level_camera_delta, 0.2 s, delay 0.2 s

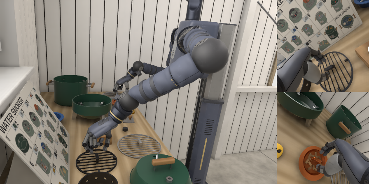R -78 434 1295, 0 100 0, -97 0 -26, 35, tips 15 22 124, 23 72 126, 7 72 125, -10 40 66, -21 39 60. L -114 441 664, 0 100 0, 95 0 31, 35, tips 15 -22 125, 23 -72 126, 6 -72 126, -10 -40 66, -22 -39 60. Base. Camera 1251, 3 30 95, 100 -8 0

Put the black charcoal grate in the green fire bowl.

R500500500500500500499t500500500i500500500m500500500l500500500 L500527503500499500482t500491500i500511500m500510500r500500500l500500500 B500500500
